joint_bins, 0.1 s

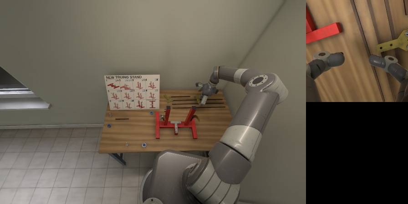R joints 30 72 36 70 -53 72 -3, 663 -75 104, -21 14 -97, 96 -15 -23, 43, tips 0 -34 158, 30 123 159, 0 32 160, -30 123 159. Torso joints 974. Base. Camera 9 172 980, 54 12 -83, 22 -98 0

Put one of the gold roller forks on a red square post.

126 134 133 121 116 129 100 72 128 128 128 128 128 128 128 128 128 128 128 128 129 128 128 128
